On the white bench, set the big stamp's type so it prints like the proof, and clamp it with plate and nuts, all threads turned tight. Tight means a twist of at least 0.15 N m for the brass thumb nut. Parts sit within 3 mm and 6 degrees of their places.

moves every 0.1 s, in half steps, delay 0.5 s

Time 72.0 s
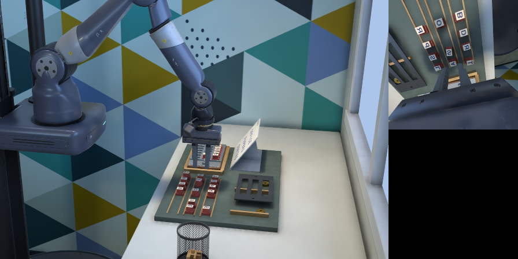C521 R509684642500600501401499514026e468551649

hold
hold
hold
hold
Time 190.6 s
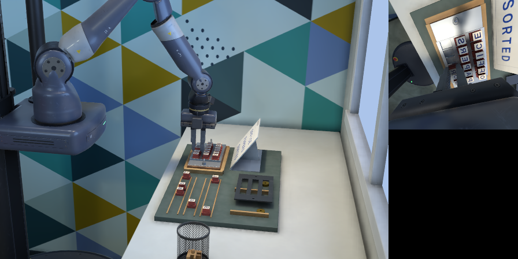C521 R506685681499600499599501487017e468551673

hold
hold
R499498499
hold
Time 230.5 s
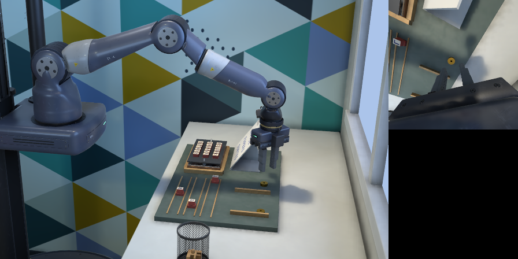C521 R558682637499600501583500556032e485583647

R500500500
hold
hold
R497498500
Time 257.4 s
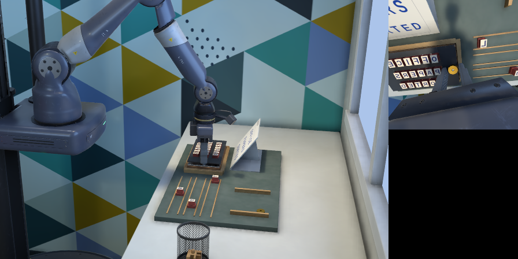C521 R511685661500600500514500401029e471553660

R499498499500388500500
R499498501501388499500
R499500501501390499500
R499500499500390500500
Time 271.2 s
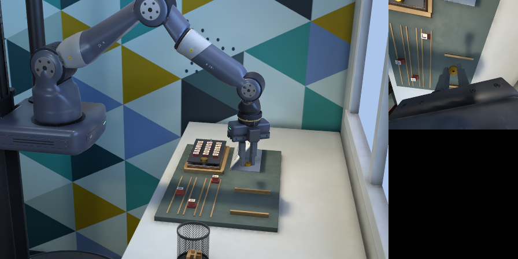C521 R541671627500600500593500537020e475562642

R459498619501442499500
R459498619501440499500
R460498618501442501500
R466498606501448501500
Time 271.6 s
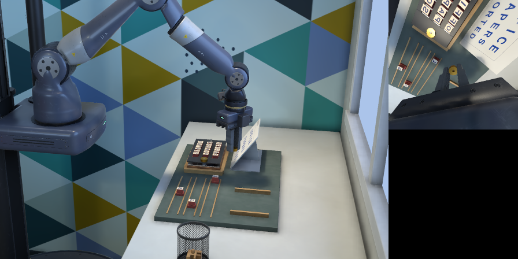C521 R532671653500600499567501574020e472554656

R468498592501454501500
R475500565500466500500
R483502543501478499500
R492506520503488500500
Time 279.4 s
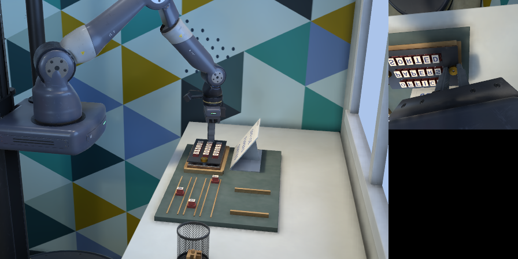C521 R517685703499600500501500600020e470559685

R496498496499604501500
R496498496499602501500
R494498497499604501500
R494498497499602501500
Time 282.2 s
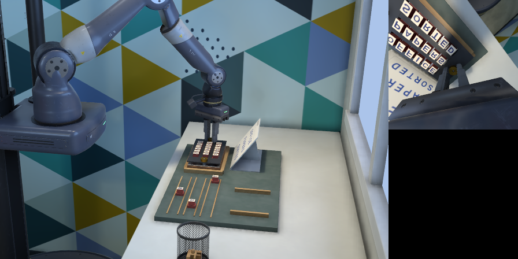C521 R517685702499600499428500569020e470559686

R500498500501498499510
R500498500501498499509
hold
R499500499500500500500
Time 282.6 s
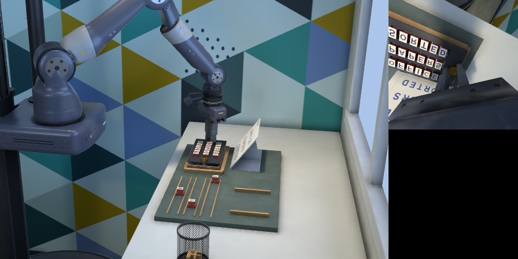C521 R517685703499600500449500586020e470559686

R499498499500492500500
R497498500500454500500
R496498499500412500500
R497500497500392500500
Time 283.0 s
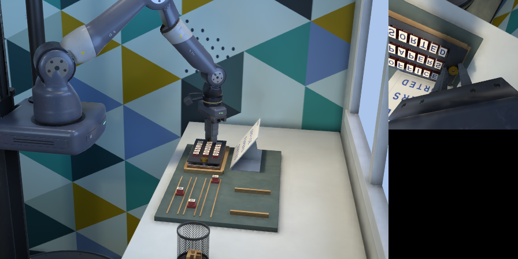C521 R517685703500600500448500586029e470559685

R499498499501390499500
R499498499503390500500
R497498497500388500500
R497498497500390500500
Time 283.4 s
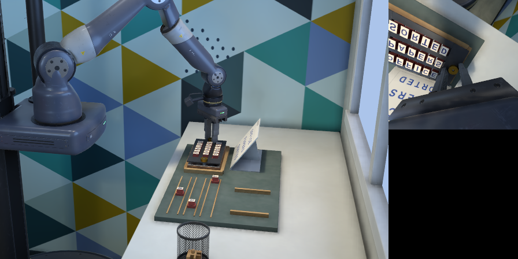C521 R517685703500600500436500577029e470559686

R497498500500388500500
R499498499500388500500
R499498499500388500500
R499498499500388500500
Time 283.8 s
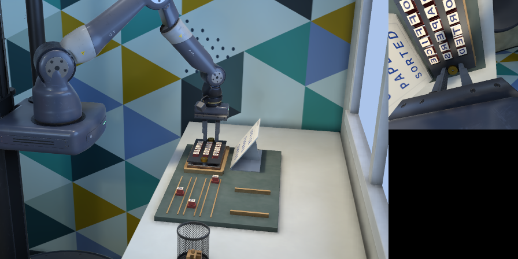C521 R517685703500600500400500505029e470559686

R499498499503388500500
R499498499503388500500
R499498499500390500500
R499498499499388499500
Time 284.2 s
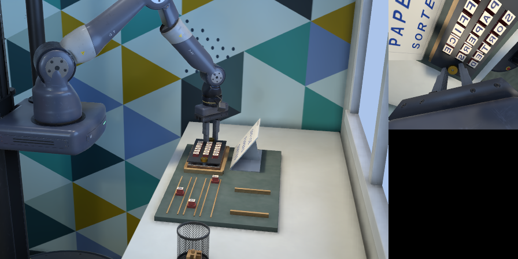C521 R517685703500600499429500430029e470559686

R499498499500388500500
R499498499500388500500
R499500499501388499500
R496500499501388499500
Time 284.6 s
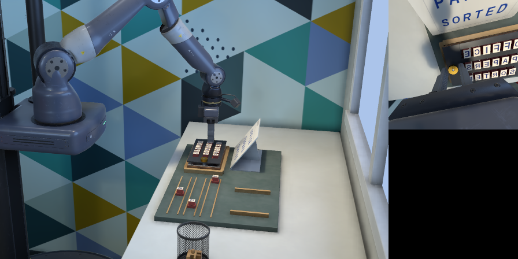C521 R517685703500600500505500400029e470558685

R497498497500388500500
R499498499500388500500
R499498499500388500500
R499498499500388500500
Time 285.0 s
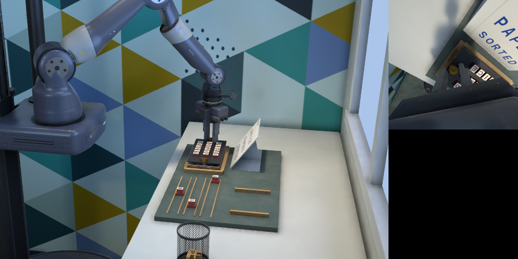C521 R517685703500600500578500438029e470559686

R499498499501388499500
R499498499501388499500
R499498499500390500500
R499498499500390500500
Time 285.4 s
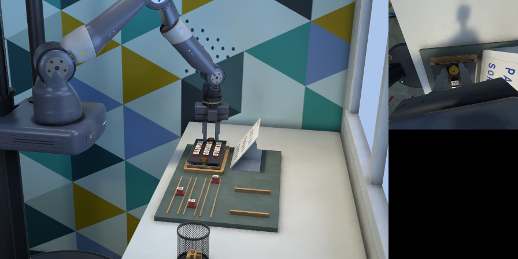C521 R517685703500600501599500517029e470559685

R499498499501396499481
R499498499501434499500
hold
hold
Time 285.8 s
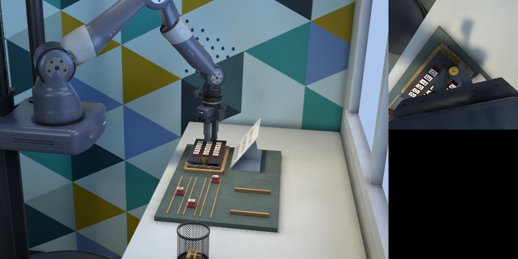C521 R517685703500600501553500585029e470559685

R499498499500500500500
hold
hold
R497498500500544500500
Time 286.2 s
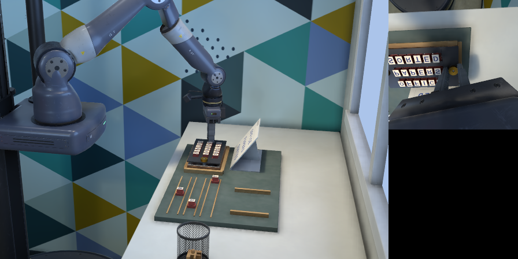C521 R517685703500600500486500599022e470559685

R497498500500588500500
R499498499500602500500
R499498499500602500500
R499498499500604500500
R499498499500604500500
R497498497499602501500
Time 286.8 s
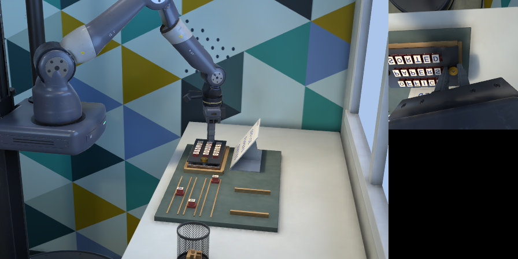C521 R517685703500600500498500600022e470559685

R497498497499604501500
R497498497499604501500
R497498497499604501500
R496498496500604503500
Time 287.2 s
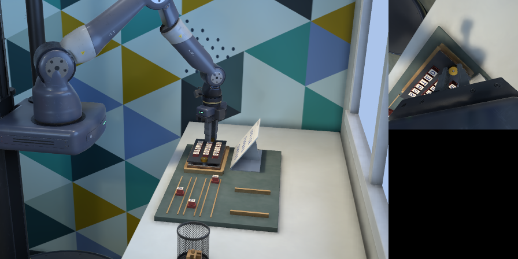C521 R517685703500600501569499572022e470559685

R496498496500604503500
R494498497500604503500
R494498497501604501500
R494498497501604501500
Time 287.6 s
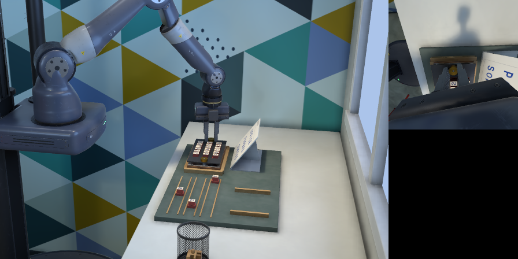C521 R517685703501600501600499503022e470559686

R494498497501604501500
R493498499501606501500
R493498499501606501500
R493498499501602501500
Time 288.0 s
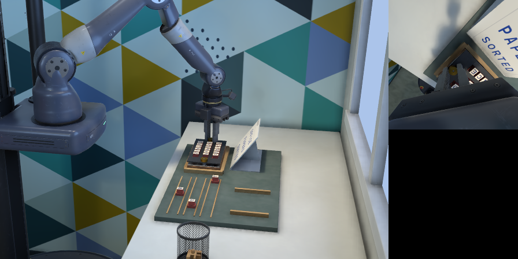C521 R518685703501600500573499431022e470559686

R493498499501604501500
R494498500501604501500
R494498500501606501500
R493498501501604501500
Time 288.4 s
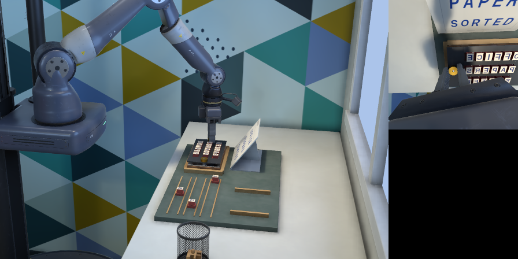C521 R518685703501600499502499400022e470559686

R493498501501604501500
R496498501501604501500
R496498501501604501500
R496498501500604500500
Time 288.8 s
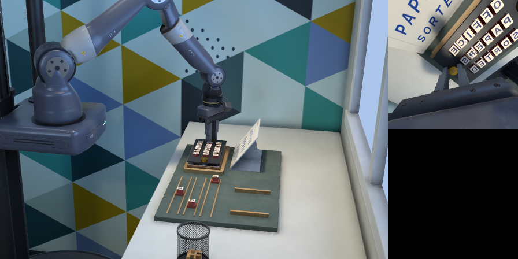C521 R518685702501600499431500427022e470559686

R496498501500604500500
R496498501500604500500
R497498503500596500500
R497498503500562500500
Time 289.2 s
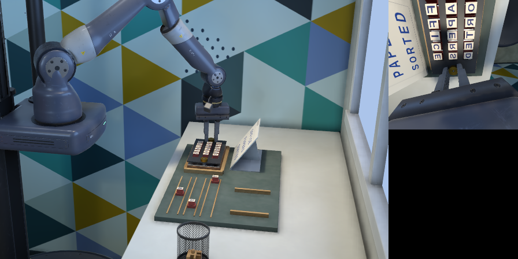C521 R517685702500600499400500497022e470559686

hold
hold
hold
R499498499500500500500
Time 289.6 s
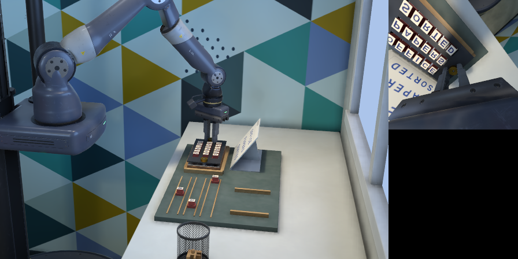C521 R517685702500600500427500569022e470559686

hold
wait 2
R499498499500500500510
R499498499500500500507
hold
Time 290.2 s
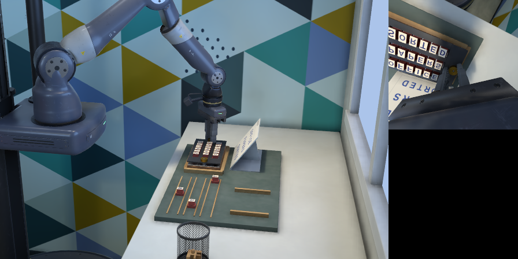C521 R517685702500600500449500586022e470559686

hold
R497498500500482500500
R497498500501438499500
R497498500501402499500
R499498499500390500500
R499498499500390500500
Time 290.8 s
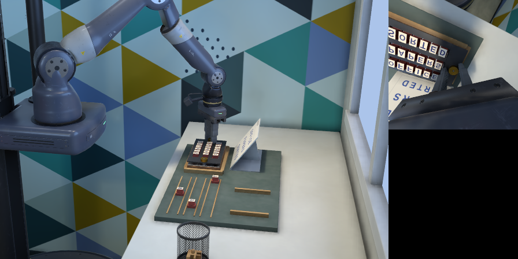C521 R517685703499600500449500586029e470559685

R499498499500388500500
R499498499500388500500
R499498499500388500500
R499500499501388501500
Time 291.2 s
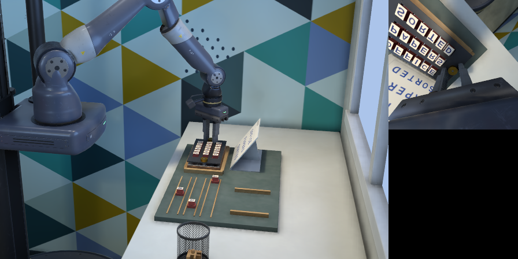C521 R517685703500600500419500558029e470559686

R499498499501388501500
R499498499501390499500
R499498499501390499500
R499498499500388500500
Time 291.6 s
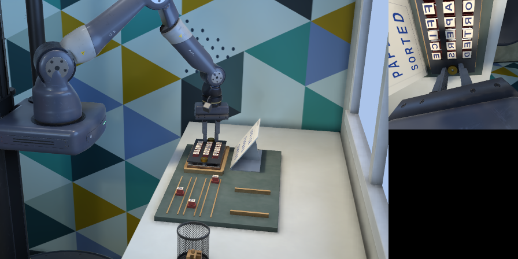C521 R517685703500600499402500479029e470559686

R499498499500388500500
R499500499500388500500
R497498497500388500500
R497498497500390500500
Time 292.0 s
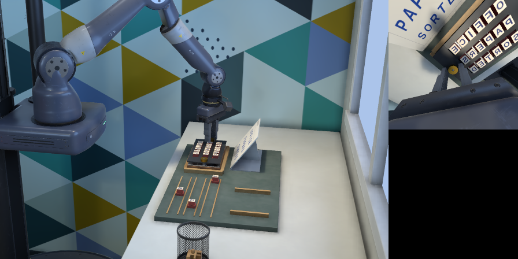C521 R517685703501600500451500413029e470559686

R499498499500390500500
R499498499500388500500
R499498499501388499500
R499498499503388500500
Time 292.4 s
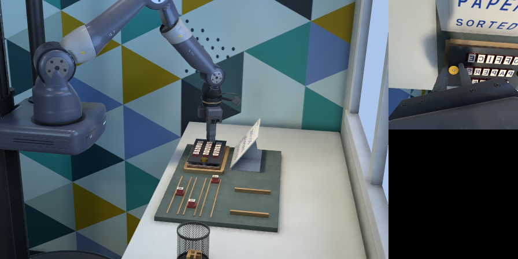C521 R517685703501600500533500405029e470559686

R499498499500390500500
R499498499500388500500
R497498500500388500500
R499500499501388499500
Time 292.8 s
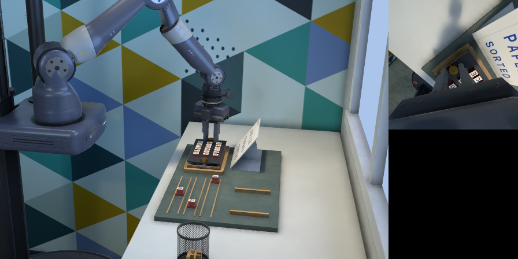C521 R517685703500600500592500461029e470559686

R499500499501388499500
R497498497500388500500
R499498499500390500500
R499498499501406499482
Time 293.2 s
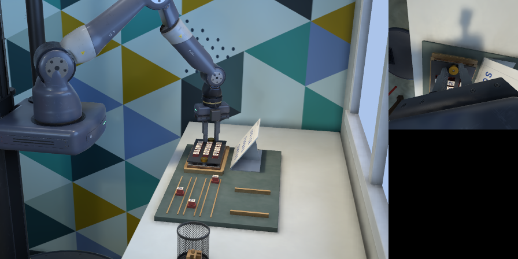C521 R517685703500600501590500543029e470559685

R499498499501448499500
hold
hold
hold
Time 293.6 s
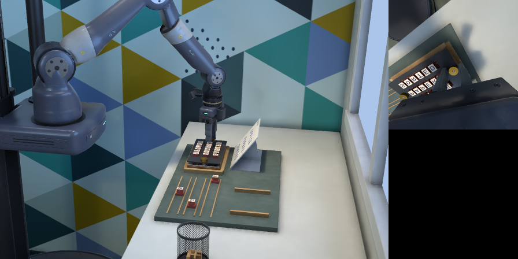C521 R517685703499600500528500596029e470559685

R499498499500500500500
hold
hold
R499498499500544500500
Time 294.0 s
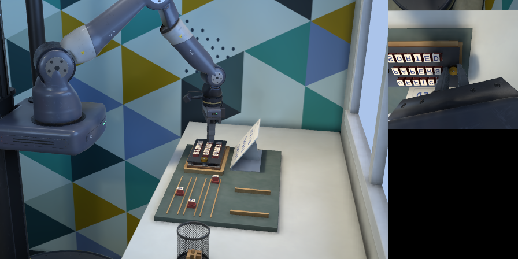C521 R517685703500600500485500599020e470559685

R499498499500588500500
R499498499500604500500
R499498499500602500500
R499498499500604500500
R499498499500606500500
R497498497500604500500
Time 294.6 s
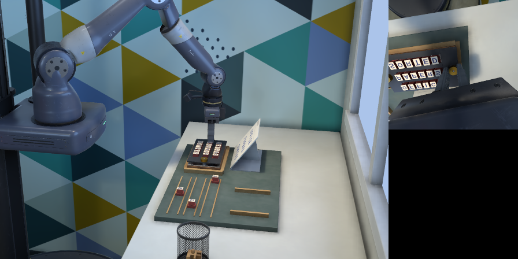C521 R517685703500600500508500600020e470559685

R497498497499604501500
R497498497499604501500
R497498497499602501500
R496498496499602501500
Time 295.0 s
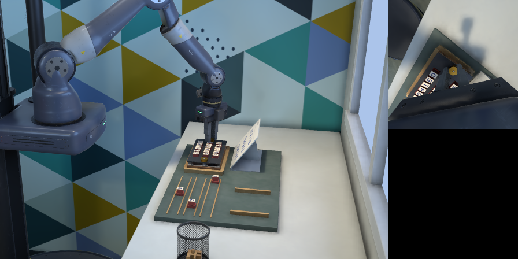C521 R517685703500600501576499565020e470559685

R496498496500604503500
R496498496500606503500
R494498497500606503500
R494498497500606503500
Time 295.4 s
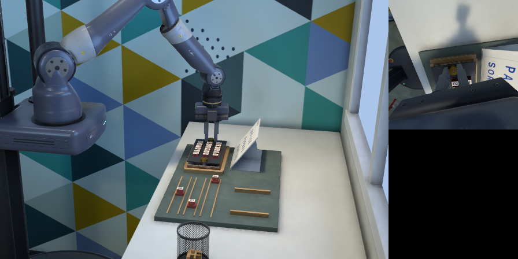C521 R518685703501600501600499493020e470559686

R494498497501604501500
R493498499501604501500
R493498499501602501500
R493498499501576501500
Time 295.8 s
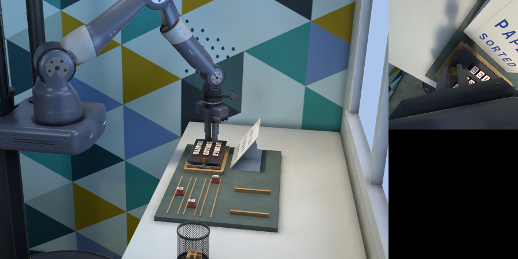C521 R518685703501600500566499424020e470559686

R493498499501548501500
R494498500501538501500
R494498500501536501500
R493498501501534501500
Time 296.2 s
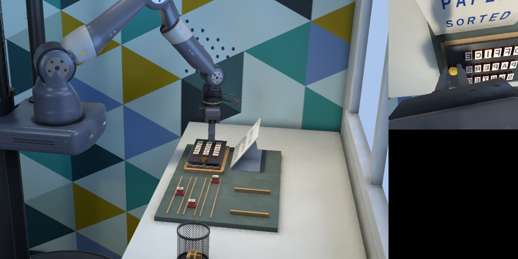C521 R518685703501600499493500400020e470559686

R493498501501540501500
R493498501501564501500
R493498501501590501500
R493498501501602501500
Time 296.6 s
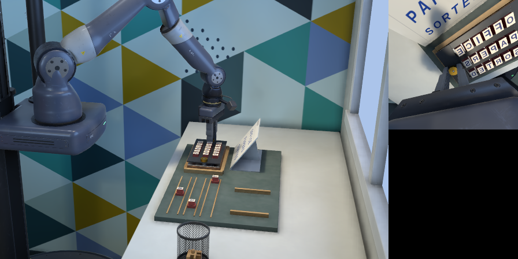C521 R518685702501600499456500410020e470559686

R494498503501604501500
R494498503501604501500
R496498501501600501500
R499498499500466500500
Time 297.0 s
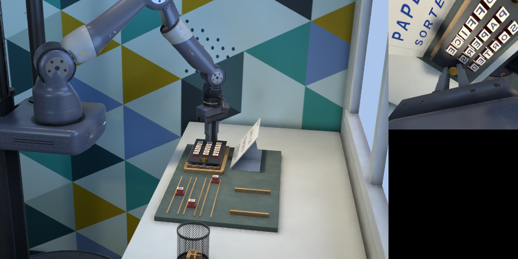C521 R518685702501600499424500435020e470559686

hold
hold
hold
hold
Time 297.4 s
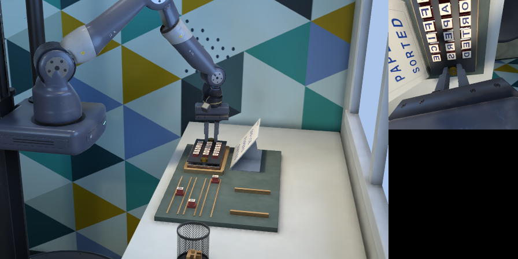C521 R517685702500600499400500505020e470559686

R499498499500512500500
R499498499500522500500
R499498499500518500500
hold
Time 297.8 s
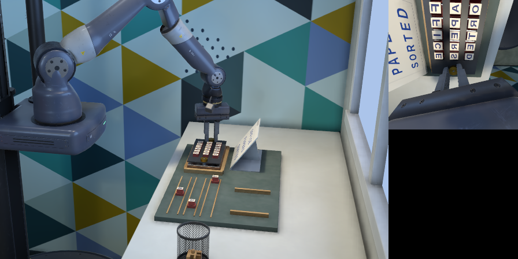C521 R518685702500600499402500482020e470559686

hold
R499498499500508500500
R499498499500514500500
hold
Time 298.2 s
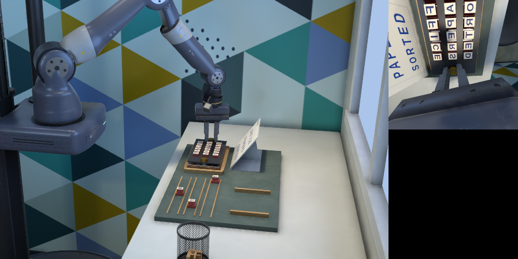C521 R518685702500600499400500491020e470559686

R499498499500504500500
hold
hold
R499498499500508500500
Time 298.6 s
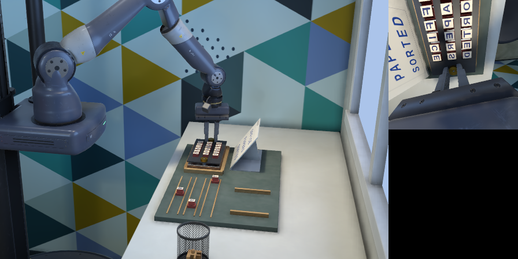C521 R518685702500600499400500496020e470559686

R499498499500514500500
hold
hold
R499498499500508500500
R497498497500514500500
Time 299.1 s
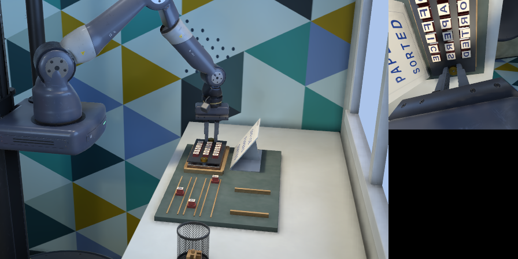C521 R517685702500600499400500498020e470559686

R497498497500512500500
hold
hold
R499498499500508500500
